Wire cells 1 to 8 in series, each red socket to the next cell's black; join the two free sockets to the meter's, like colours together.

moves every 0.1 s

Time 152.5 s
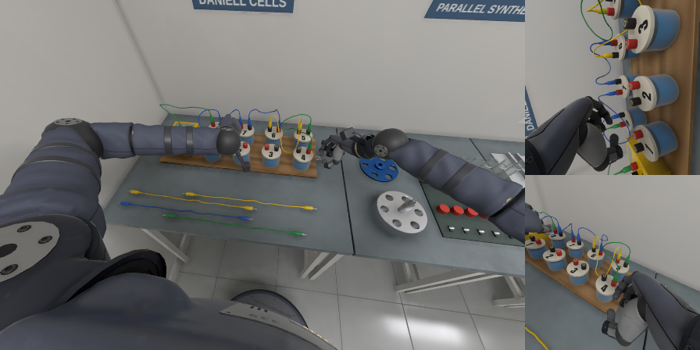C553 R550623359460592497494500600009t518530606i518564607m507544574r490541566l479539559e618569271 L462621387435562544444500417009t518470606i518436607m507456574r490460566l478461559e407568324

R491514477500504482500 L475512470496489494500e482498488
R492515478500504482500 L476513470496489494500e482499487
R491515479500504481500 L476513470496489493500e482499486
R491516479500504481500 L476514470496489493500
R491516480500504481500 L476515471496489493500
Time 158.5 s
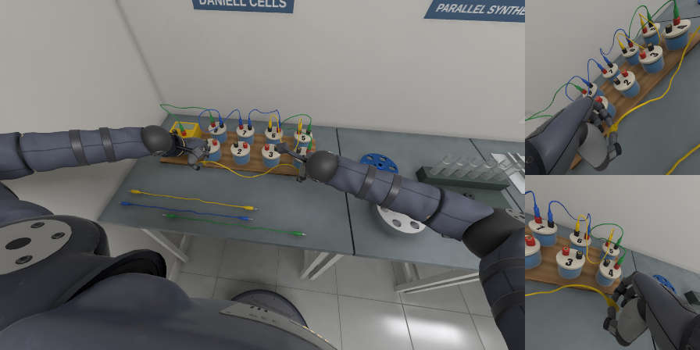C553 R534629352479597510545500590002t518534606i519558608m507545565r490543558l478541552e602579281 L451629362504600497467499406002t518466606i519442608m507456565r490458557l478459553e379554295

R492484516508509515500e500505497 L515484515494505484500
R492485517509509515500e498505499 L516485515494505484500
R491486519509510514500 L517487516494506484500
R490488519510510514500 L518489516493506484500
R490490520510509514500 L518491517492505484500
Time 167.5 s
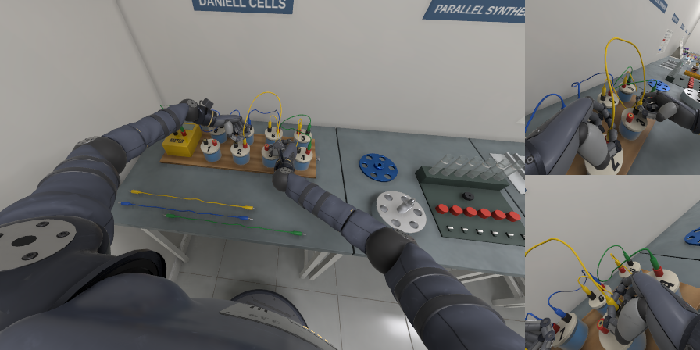C552 R514633391448538577583499556000t519536606i518558609m507545563r489543556l478542551e568601282 L485629392557570458439501420000t519462605i520446607m507457565r490459559l479460553e413579324

L495517499
hold
Lm500499499r500499499l500499499
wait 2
R501500500t501516490i504483487l500500499 L496512500m500499499r500499499l500499499
R501497500t500511494i502488492 L497506500
R500497501t500504498i501495498l501500500 L499501501
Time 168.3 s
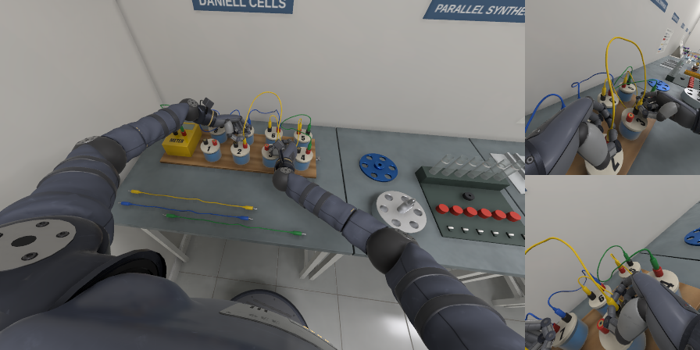C553 R514632390449538577583500556000t519536606i518558609m507545563r489543556l478542551e569601281 L485628392556571457439501421000t519462605i520447607m507455563r490457556l478458551e412579323

R501496500t500499500i500501500l500500501 L500497502
R503491495t501498500i500502500 L500497501t499498499i500503498m500501503r500501502l501501502
R506485490t501497501i500503499 L500496501t499503501i499495499m500502507r500501503l500501503
R506479491t501496501i500504499e512505493 L496490503t499506501i498490500m500500508r500502508l501502507
R505474494t499497500i499505499m500499505r500498504l501498502 L492485506t500507501i498490500m500499507r500501505l500501504
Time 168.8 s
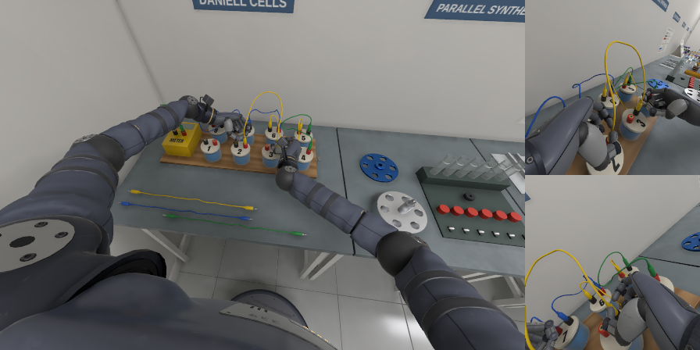C553 R516626387449538577583500556006t519532607i518562609m507545563r489543556l477542551e574602279 L485626392556571457439500421001t518466607i519442608m507457569r490459560l478459554e412578323

R509466492497500498500t499498499i500503499m500498507r500499503l501499503 L488487505t500505500m500500505
R516460488494499495500m500498507r501498506l501498505e529484503 L484490503r500500502l500500502e494491500
R523465481489497493500t499499500i500499500m499500506r500500504l501499503e536479503 L478490502
R528474476486496491500r500500504e538477500 L474487502r500500502
R531484473485496489500m500501503r500500502l500500502e537478497 L473486501r500500502
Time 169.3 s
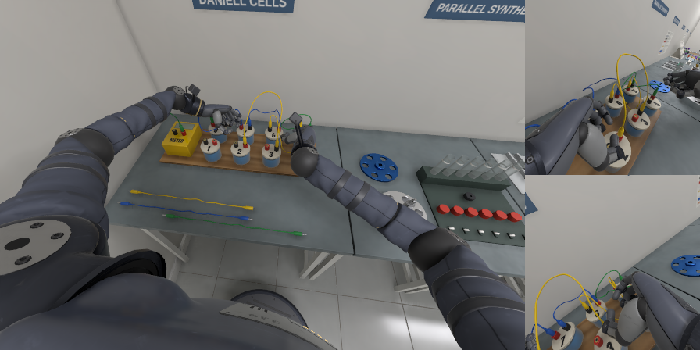C553 R526609379451554569581500558009t518530607i518564608m506543573r490541563l478539556e589595279 L475619394556571457439500420009t518471607i518436608m507457574r490459565l478460558e408573323

R533490472485496488500r500500502l500500502e535478494 L474486500501500501500l501501501
R534495472484496488500r500500502e533480492 L475486500503500505500
R534496472484496488500l501500502e530480491 L476485498506500508500
R534497471485496488500r500499501e528480490 L481483494508500510500
R534498471485496488500r500499501e526480490 L487482490509500511500
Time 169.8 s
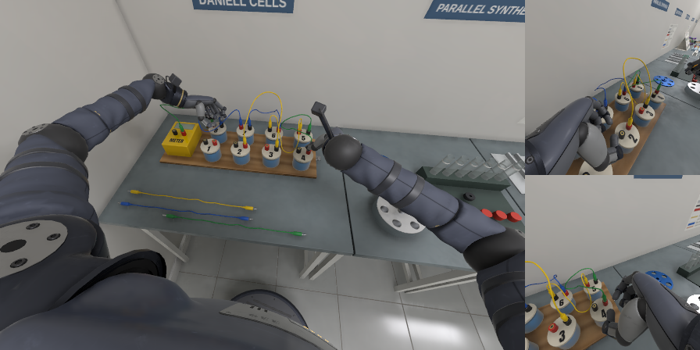C553 R544607363461579547577499564009t518530607i518564608m506544574r490541566l479539559e606584275 L462612393548579463440500420009t518471607i518436608m507457574r490460566l479461559e399566318

R535499471485496488500e524481489 L501485486508500511500
R535498471485496488500e522481489 L515490484508500511500
R535499471486496488500e520481488 L522495483508501511500
R534500472487497488500 L523497482509501511500
R529500475491498492500 L521496480509500511500
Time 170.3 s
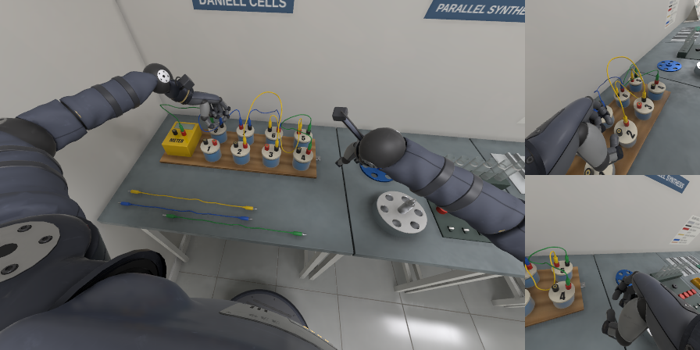C553 R563606347479595523572499570009t518530607i518564608m506544574r490540566l479539560e618574268 L468607386530592476439499421009t518471607i518436608m507457574r490460566l479461559e392560313

R522500480495499496500 L518497478508500510500
R512500489 L510497479505500506500
R504500497 L503499482
L499500490500500501500
R499500501 L498501497
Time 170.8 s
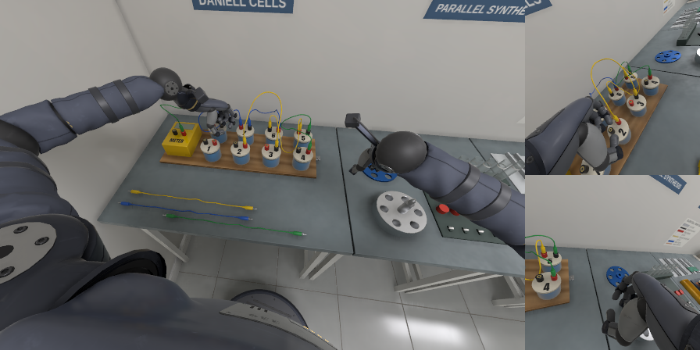C553 R569607341482597518571500570009t518530607i518564608m506544574r490540566l479539560e622573264 L472606377520597484439500420009t518471607i518436608m507457574r490460566l479461559e389557310

hold
hold
hold
hold
hold
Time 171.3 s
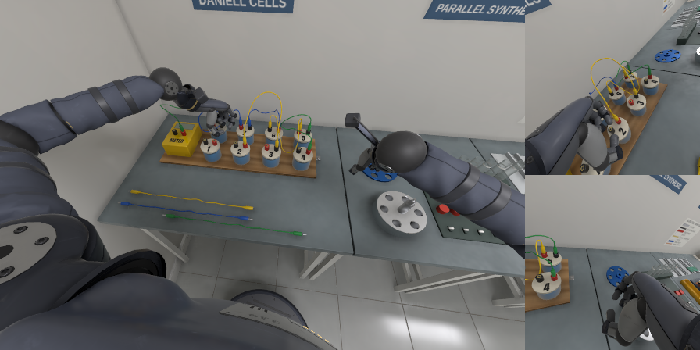C553 R569607341482597518571500570009t518530607i518564608m506544574r490540566l479539560e622573264 L472606376520597484439499421009t518471607i518436608m507457574r490460566l479461559e389557310

Le500507499
Le501515498
Le502518498
Le502517498
Le503518498
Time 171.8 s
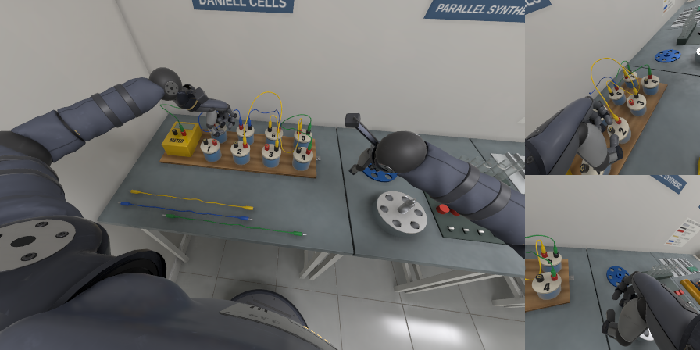C553 R569606341482597518571500570009t518530607i518564608m506544574r490540566l479539560e622573264 L472606376520597484439499421009t518471607i518436608m507457574r490460566l479461559e390564309

Le504519498
Le505520498
Le506522498
Le508523498
Le510525498
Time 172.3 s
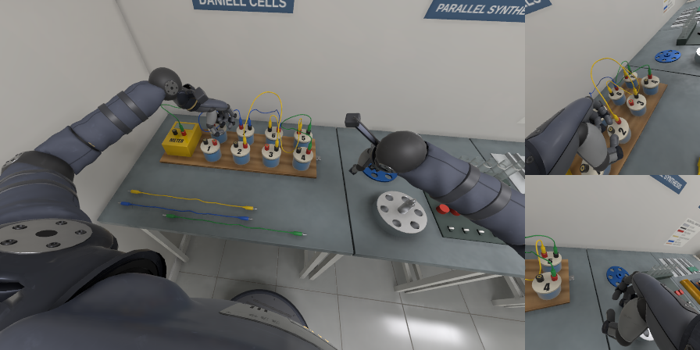C553 R569606341482597518571500570009t518530607i518564608m506544574r490540566l479539560e622573264 L472606376520597484439499420009t518471607i518436608m507457574r490460566l479461559e393575308

Le512526498
Le515528498
Le517528498
Le514521499
hold
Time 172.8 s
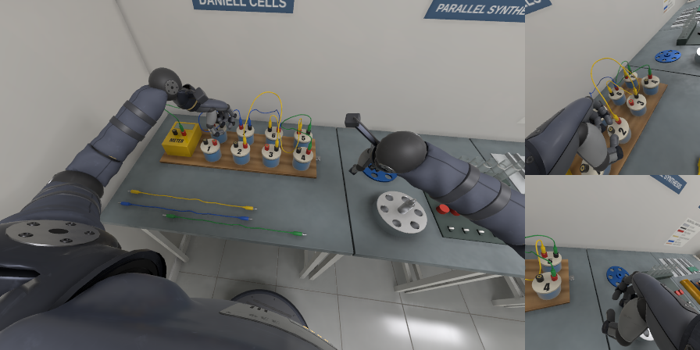C553 R569607341482597518571500570009t518530607i518564608m506544574r490540566l479539560e622573264 L472606376520597484439499420009t518471607i518436608m507457574r490460566l479461559e400589307

hold
hold
Re499504499
Re494518498
R500500500e488531497
Re483537496
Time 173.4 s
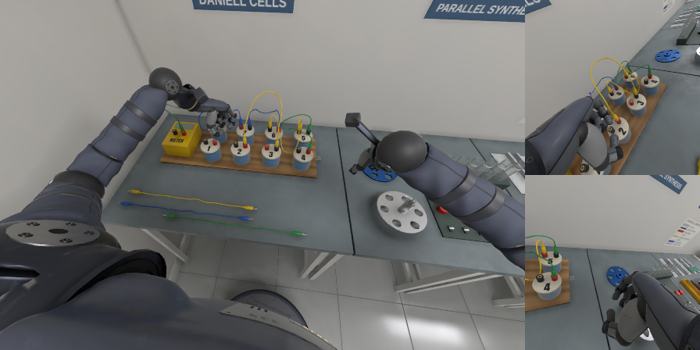C553 R569606341482597518571500570009t518530607i518564608m506544574r490540566l479539560e619580263 L472606376520597484439499421009t518471607i518436608m507457574r490460566l479461559e401589308

Re480537496
Re478536496
Re475534497 L500500500
Re473533497
Re470531498
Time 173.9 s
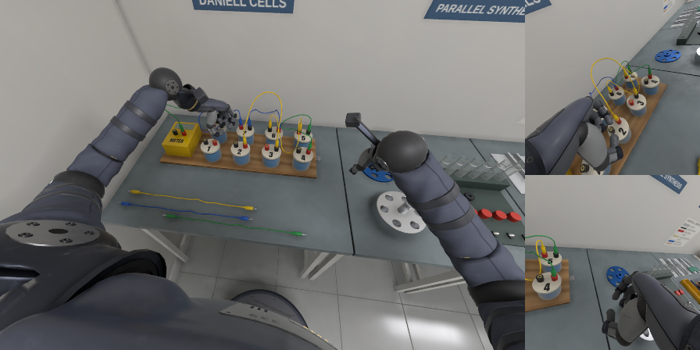C553 R569606341482597518571500570009t518530607i518564608m506544574r490540566l479539560e607599261 L472606377520597484439499421009t518471607i518436608m507457574r490460566l479461559e401589308

Re472526498
hold
hold
hold
hold
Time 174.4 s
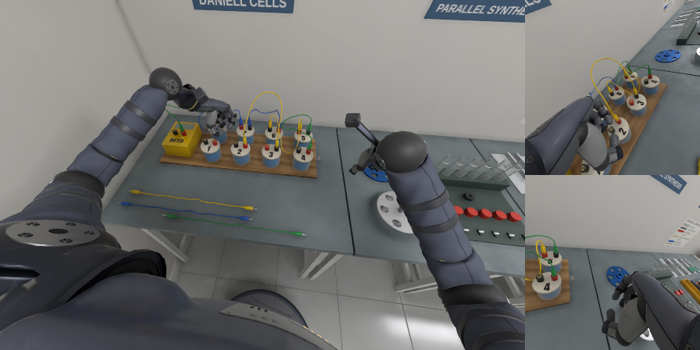C553 R569607341482597518571500570009t518530607i518564608m506544574r490540566l479539560e600605260 L472606377520597484439499421009t518471607i518436608m507457574r490460566l479461559e401589308

R500496500e499497500 L500496500e500497499
R500489500e499490500 L500489500e500489499
R500481500e499482500 L500481500e499482500
R500475499e500478502 L500475499e499478500
R500474499e500477502 L500474499e500478501
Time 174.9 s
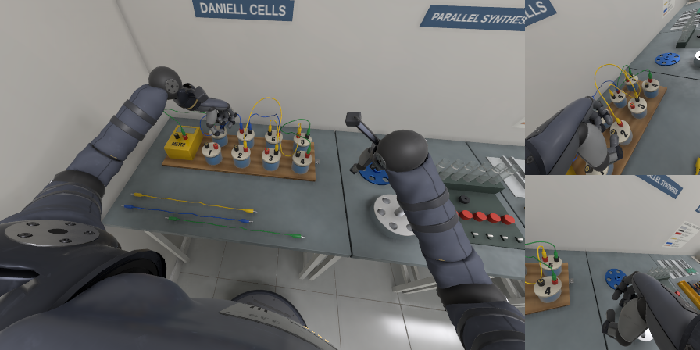C553 R570606341482597518571500570009t518530607i518564608m506544574r490540566l479539560e600605261 L472606377520597484439499421009t518471607i518436608m507457574r490460566l479461559e401589308

R500476500e500478501 L500476500e500478500
R500478500e500478500 L500477500e500478500
R500478500e500478500 L500478500e499478500
R500479500e500479500 L500479500e499479500
R500479500e500480500 L500479500e500480500
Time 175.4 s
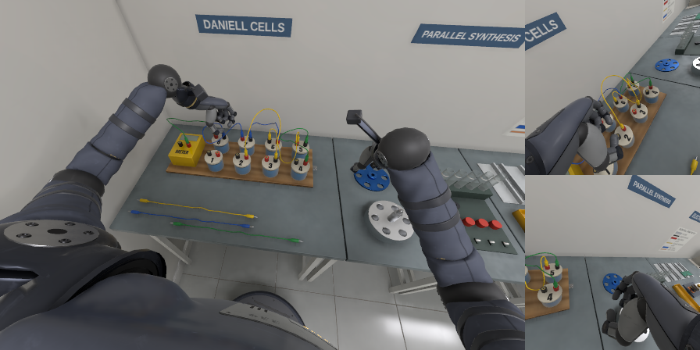C553 R570605341482597518571500570009t518530607i518564608m506544574r490540566l479539560e600605261 L472605377520597484439499421009t518471607i518436608m507457574r490460566l479461559e401588308

R500481500e500480499 L500480500e500480499
R500483500e500481497 L500483500e500481498
R500489499e500485496 L500490500e499485497
hold
R500500500
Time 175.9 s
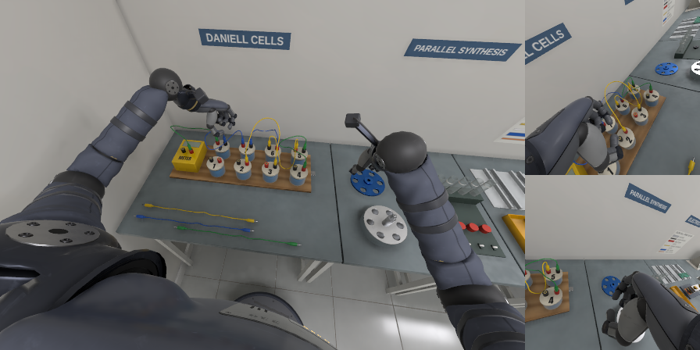C553 R569607341482597519571500570009t518530607i518564608m506544574r490540566l479539560e600606260 L472607377520597484439499421009t518471607i518436608m507457574r490460566l479461559e401589308

hold
hold
hold
B502500503
L500499499 B512500515
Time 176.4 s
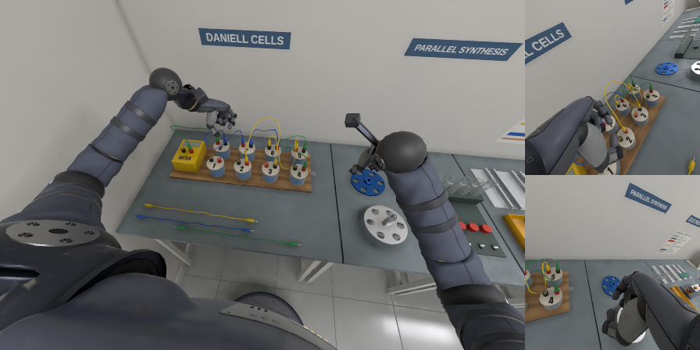C553 R569607341482597518571500570009t518530607i518564608m506544574r490540566l479539560e600606261 L472607377520597484439499421009t518471607i518436608m507457574r490460566l479461559e401589308

B527501533
L499502504 B540502550
R499503509 B548502559
B549503559
L499500501 B545502554
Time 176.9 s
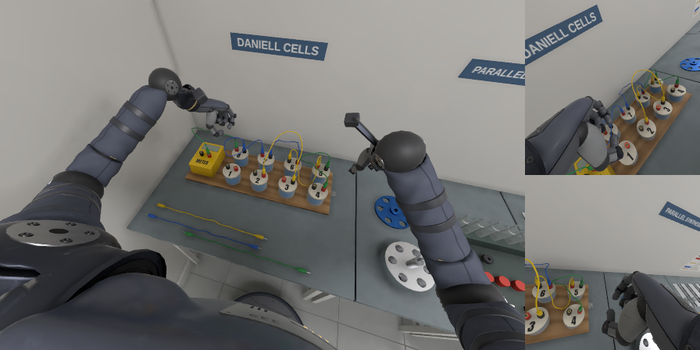C553 R569607341482597518571500570009t518530607i518564608m506544574r490540566l479539560e599606259 L471607376520597484439499420009t518471607i518436608m507457574r490460566l479461559e400589306

B534501542
R499497493 B519501523
L501496494
R502498493
L502498496
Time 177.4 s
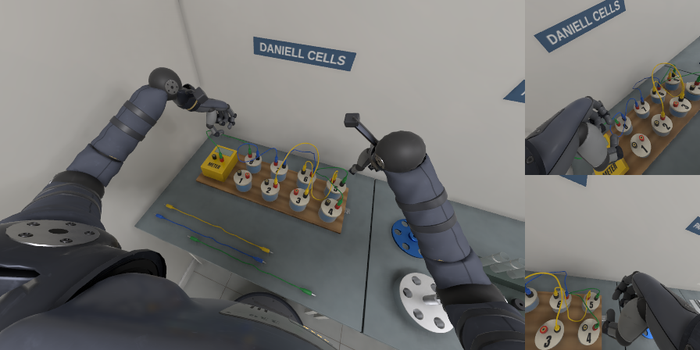C553 R569607341482597518571500570009t518530607i518564608m506544574r490540566l479539560e600606261 L472606377520597484439499421009t518471607i518436608m507457574r490460566l479461559e401589308

hold
hold
hold
hold
hold
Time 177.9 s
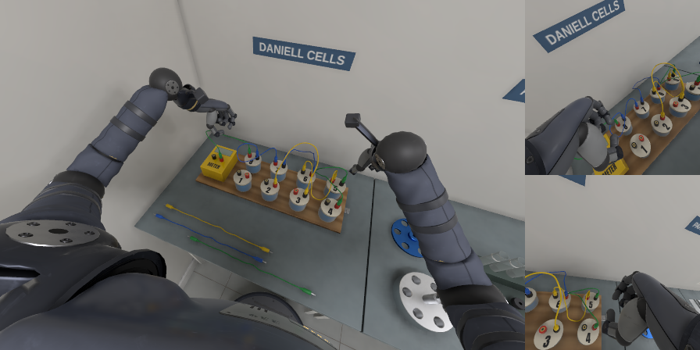C553 R569607341482597518571500570009t518530607i518564608m506544574r490540566l479539560e600606260 L472607376520597484439499421009t518471607i518436608m507457574r490460566l479461559e401589307

hold
hold
L489502496501500500500
L476504491502499502500
L463508484504498505500
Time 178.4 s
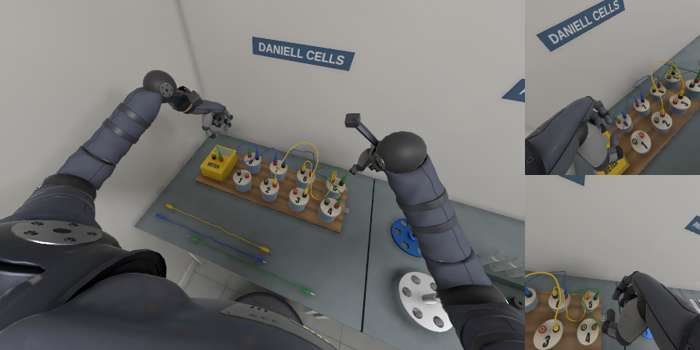C553 R569607341482597518571500570009t518530607i518564608m506544574r490540566l479539560e599606260 L467607374519597485440500420009t518471607i518436608m507457574r490460566l479461559e396588303

L455514480507497508500
L454521479508496510500e465482460
L457526481508496512500e477497459
L460532482507496512500e486508459
L461536483507496512500e491512458
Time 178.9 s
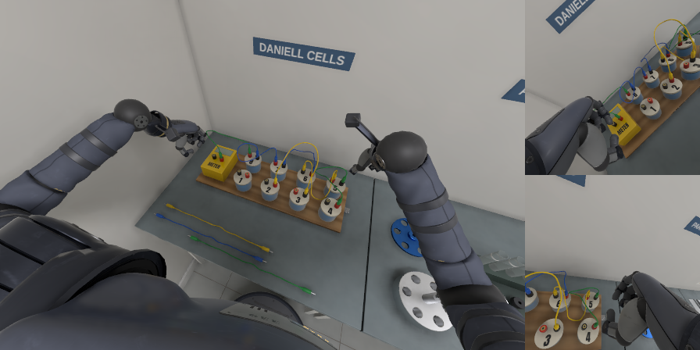C553 R569606341482597518571500570009t518530607i518564608m506544574r490540566l479539560e600606261 L444619365502600500445501416009t518471607i518436608m507457574r490460566l479461559e382583283

L462539483507496513500
L463540484507495513500
L465541484507495513500
L467542485507496513500
L468543486507496513500
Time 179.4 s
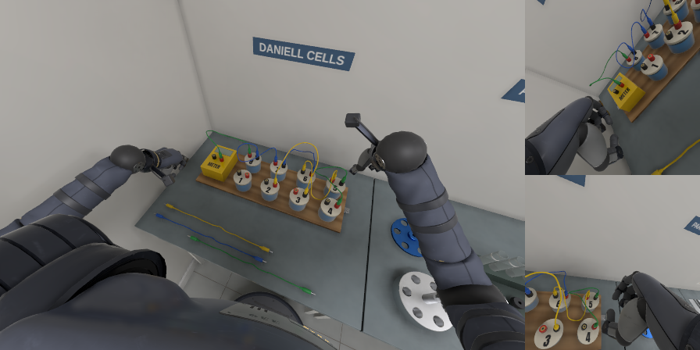C553 R569606341482597518571500570009t518530607i518564608m506544574r490540566l479539560e600606261 L423640357478597512452500412009t518471607i518436608m507457574r490460566l479461559e382592262

L469544486507495513500
L470546487506495513500
L471546488506496513500
L475547489506496512500
L480546491505497510500
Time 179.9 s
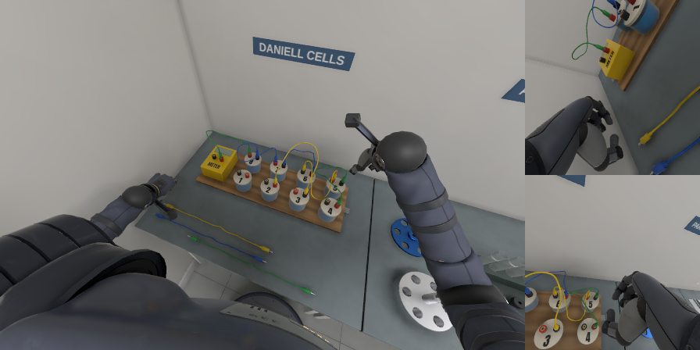C553 R569607341482597518571500570009t518530607i518564608m506544574r490540566l479539560e600606260 L406665351455587520460500408009t518471607i518436608m507457574r490460566l479461559e392604246

L488537494503498507500
L494526497
L497514499
L498506500
hold
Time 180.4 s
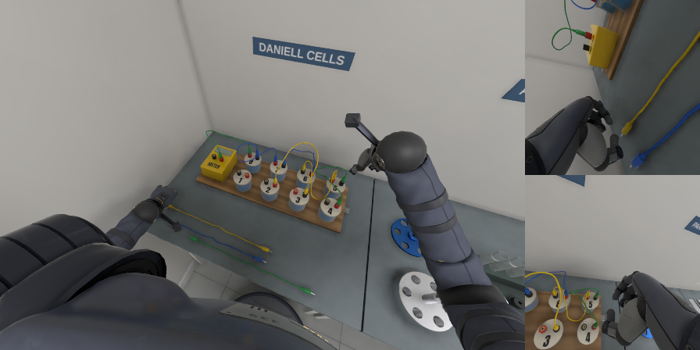C553 R569607341482597518571500570009t518530607i518564608m506544574r490540566l479539560e600606260 L402677349450584521461500408009t518471607i518436608m507457574r490460566l479461559e399610243

hold
hold
hold
L500507500
L500515501500501500500
L501517500
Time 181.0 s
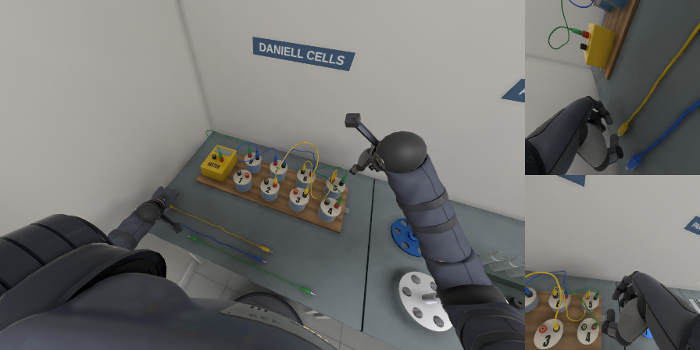C553 R569607341482597518571500570009t518530607i518564608m506544574r490540566l479539560e600606260 L402680349450584521461500408009t518471607i518436608m507457574r490460566l479461559e400611244

L501514500
L500511500
L500508500
L500505500
L500503500
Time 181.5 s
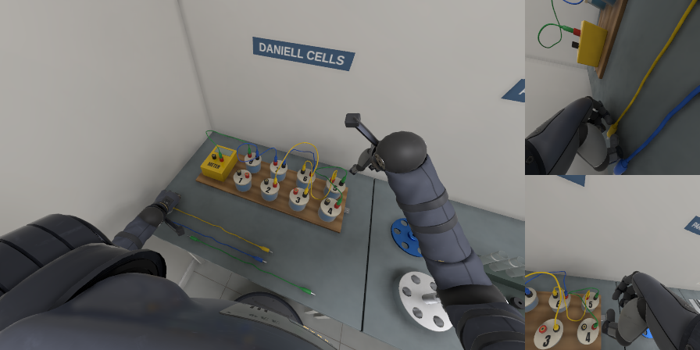C553 R569607341482597518571500570009t518530607i518564608m506544574r490540566l479539560e600606260 L403686349450584522461500408009t518471607i518436608m507457574r490460566l479461559e402613245

hold
Lt500499500
Lt500496500i500504500
Lt500495500i500505500
hold
Li500505500
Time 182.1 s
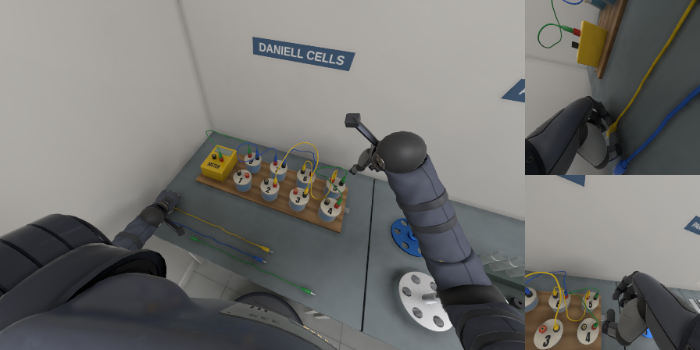C553 R569607341482597518571500570009t518530607i518564608m506544574r490540566l479539560e599606260 L403686349450584522461500408003t517466606i518439608m507457574r490460566l479461559e402613245

Li500505500
Lt500502500i500501500
Lt501498498i501502498m500500499r500500498l500500499
Lt501495497i501505497m500500497r500500497l500500497
Lt501493497i501506497
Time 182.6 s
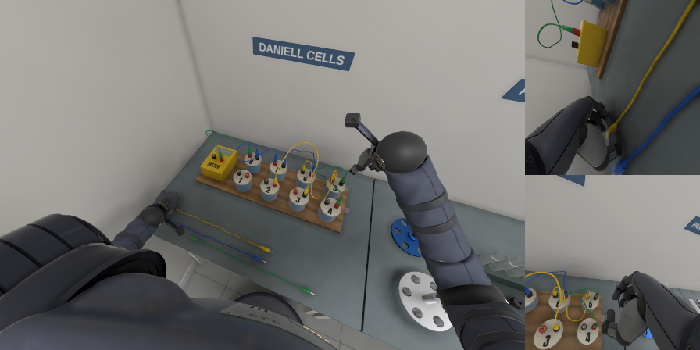C553 R569607341482597518571500570009t518530607i518564608m506544574r490540566l479539560e600606260 L403686349450584522461500408002t518466606i519442607m507457573r490460564l479461558e403613245

Lt501496498i501505498m500500497r500500497l501500497
Lt501495497m500500497r500500497
Lm500500497r500500497l501499498
Lt500493497i501507497m500500497r500500497l500500498
L500500500m500500497l500500498
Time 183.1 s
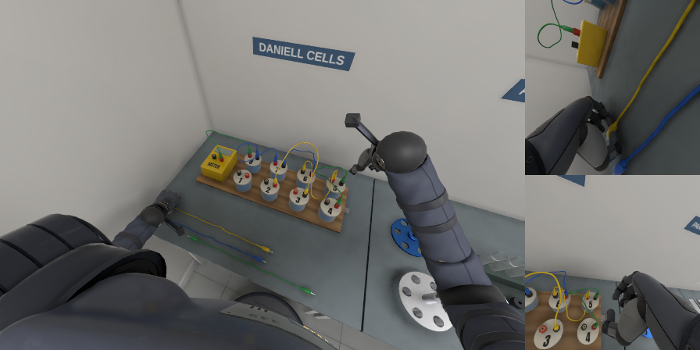C553 R569607341482597518571500570009t518530607i518564608m506544574r490540566l479539560e599606260 L403686349450584522461500408002t518466605i519442607m507456567r490460560l479460554e402613245

L502494502m500500497r500499497l500500498
L504486505t500494498i501506498m500500497l500499498
L507477510499499498500t500497499i500504499
L509472512497497494500t500498499i500503499m500499499r499499499l500499499
L510472513496495490500m500499500l500499500
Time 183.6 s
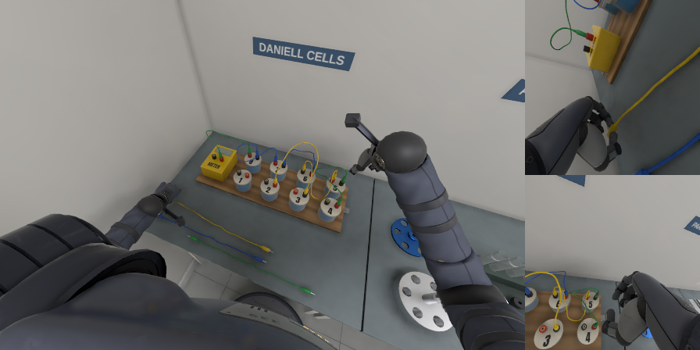C553 R569607341482597518571500570009t518530607i518564608m506544574r490540566l479539560e599606260 L406676353454587518463500407002t518466606i518442608m507456564r490458557l479459552e399611248

L509475513495493486500m500499501r499499500
L509476513495493484500l500500501
L509477512495493484500
L510478513495492484500
L511478513495492483500
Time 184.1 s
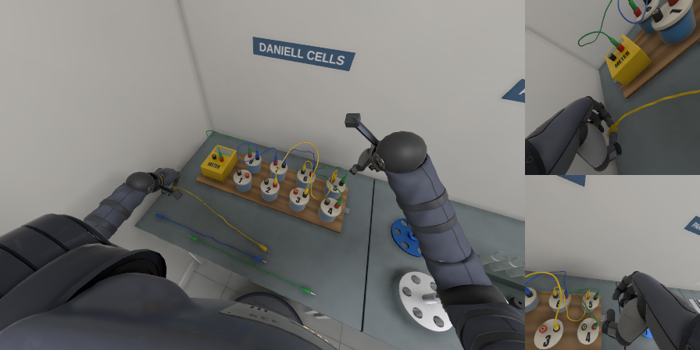C553 R569606341482597518571500570009t518530607i518564608m506544574r490540566l479539560e600606260 L412664360480598505477500403003t518466606i518442608m507455565r489458557l478459552e393606257

L511479514496493483500
L511480514497493483500
L511480515497492483500
L512482516497492483500
L513483517498493483500
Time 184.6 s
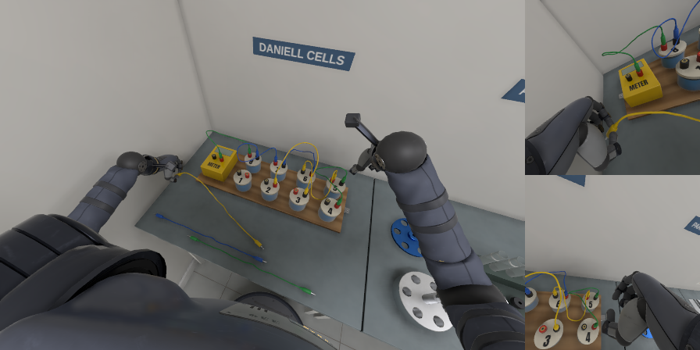C553 R569607341482597518571500570009t518530607i518564608m506544574r490540566l479539560e600606260 L420654368512599499491500400003t517466606i518442608m507455565r489458557l478459552e393606265

L514485517499493483500
L514487518499492483500
L515489519499492483500
L515491519500493483500
L516493520501493484500
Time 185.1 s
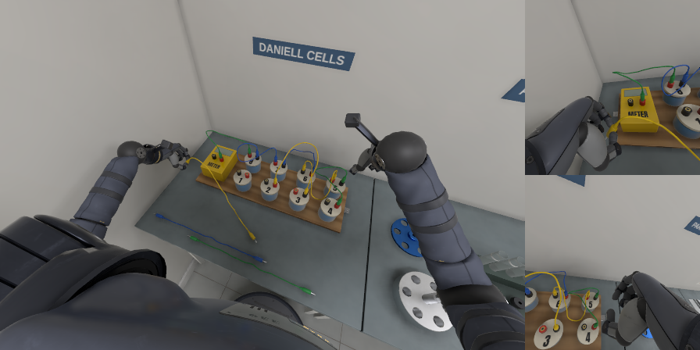C553 R569607341482597518571500570009t518530607i518564608m506544574r490540566l479539560e600606260 L429647378542591502504500400003t517466606i518442608m507455565r489458557l478459552e398609273

L516496520501492483500
L517498520502492483500
L517501520502492483500
L517502521503492484500
L516502521503492484500
